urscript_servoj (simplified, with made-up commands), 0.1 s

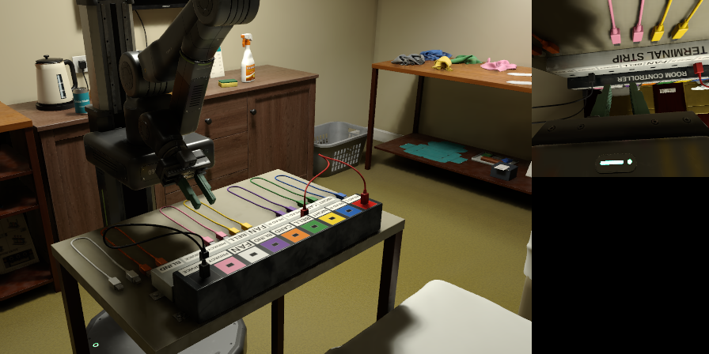R joints 4 69 139 -2 -85 -1, 413 -82 104, 83 -2 -56, 3 100 0, 28. Torso joints 543. Base. Camera 1253 -633 566, -70 61 -38, 66 75 0
servoj([0.0693, 1.2084, 2.4291, -0.0367, -1.4779, -0.0205])
rq_move(191)
set_torso([0.543])
set_base([0.000, 0.000, 0.0000])

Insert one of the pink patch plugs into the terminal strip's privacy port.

servoj([0.0714, 1.3121, 2.3888, -0.0380, -1.5206, -0.0236])
set_base([0.000, 0.000, -0.0001])
